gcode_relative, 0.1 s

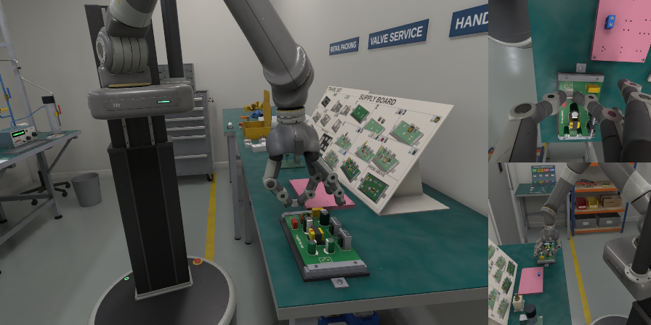R 483 343 878, 1 5 -100, 23 97 6, 10, tips 0 -18 175, 30 95 176, 0 15 178, -30 95 176. Base. Camera 1007 62 1159, -91 28 -31, 31 95 -4

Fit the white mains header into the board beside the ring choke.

G91 G1 X0.0 Y0.0 Z-6.7 A0.0 B0.0 C0.0 S0.0
